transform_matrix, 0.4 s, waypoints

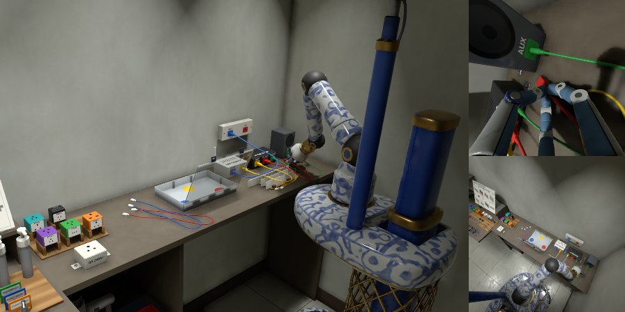R 596 -277 820, 72 -19 -67, -65 16 -75, 1, tips 0 -7 146, 9 4 147, -9 3 147. Base. Camera -652 1164 1556, 70 -61 -36, -64 -77 5
matrix: -0.251 -0.646 0.721 0.596 -0.968 0.160 -0.193 -0.277 0.009 -0.747 -0.665 0.820; gripper: 0.001; thumb: 0.000 -0.007 0.146; index: 0.009 0.004 0.147; middle: -0.009 0.003 0.147
base: 0.000 0.000 0.000

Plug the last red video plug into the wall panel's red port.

matrix: -0.250 -0.646 0.721 0.594 -0.968 0.160 -0.193 -0.277 0.010 -0.747 -0.665 0.841; gripper: 0.000; thumb: 0.000 -0.003 0.144; index: 0.001 0.001 0.142; middle: -0.001 0.001 0.143
